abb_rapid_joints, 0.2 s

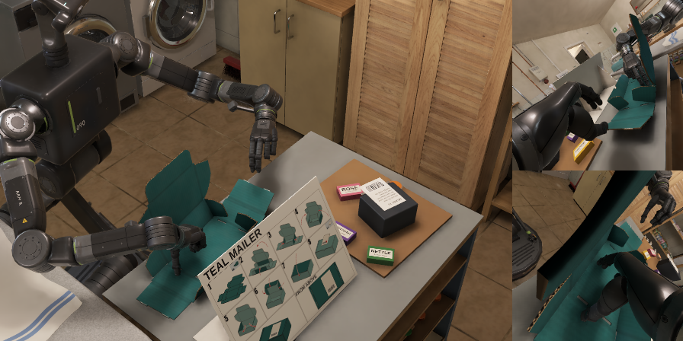R joints 53 39 -50 87 91 -77 -62, 479 -147 875, 8 3 -100, -9 100 3, 96, tips 15 -11 122, 24 105 124, 6 105 125, -10 40 66, -21 39 59. L joints 38 39 -23 91 103 -60 -53, 528 154 980, 23 -54 -81, -32 74 -59, 36, tips 16 -22 124, 23 -73 125, 6 -72 125, -10 -40 66, -21 -39 60. Torso joints 303. Base. Camera 1258 -1154 2279, -37 66 -66, 88 48 -1
T_ROB_R: MoveAbsJ [53.0,38.7,-50.2,87.0,91.0,-76.8,-62.3], vmax, fine, tool0;
T_ROB_R: g_MoveTo 96.0;
T_ROB_R: Set_thumb [14.6,-11.1,122.5];
T_ROB_R: Set_index [24.2,104.5,124.5];
T_ROB_R: Set_middle [6.2,104.8,125.2];
T_ROB_R: Set_ring [-9.9,40.0,65.8];
T_ROB_R: Set_little [-21.0,39.1,59.4];
T_ROB_L: MoveAbsJ [37.9,38.9,-23.0,90.5,102.8,-59.8,-53.3], vmax, fine, tool0;
T_ROB_L: g_MoveTo 35.8;
T_ROB_L: Set_thumb [15.6,-21.7,124.0];
T_ROB_L: Set_index [23.4,-72.6,125.4];
T_ROB_L: Set_middle [6.2,-72.5,125.0];
T_ROB_L: Set_ring [-9.8,-40.1,66.0];
T_ROB_L: Set_little [-21.1,-38.9,59.7];
Set_torso [302.9];
Set_base [0.0,0.0,0.0];

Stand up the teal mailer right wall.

T_ROB_R: MoveAbsJ [55.9,38.9,-49.9,85.7,91.7,-80.4,-62.0], vmax, fine, tool0;
T_ROB_R: g_MoveTo 75.8;
T_ROB_R: Set_thumb [14.6,4.9,125.0];
T_ROB_R: Set_index [24.2,93.0,125.5];
T_ROB_R: Set_middle [6.2,93.3,125.7];
T_ROB_R: Set_ring [-10.0,40.8,65.7];
T_ROB_R: Set_little [-21.0,39.2,59.1];
T_ROB_L: MoveAbsJ [45.7,35.8,-30.0,88.9,97.6,-63.9,-48.5], vmax, fine, tool0;
T_ROB_L: g_MoveTo 49.1;
T_ROB_L: Set_thumb [14.6,-13.7,124.0];
T_ROB_L: Set_index [23.4,-80.6,125.4];
T_ROB_L: Set_middle [6.2,-80.5,125.0];
T_ROB_L: Set_ring [-9.8,-39.9,66.1];
T_ROB_L: Set_little [-20.8,-38.9,59.7];
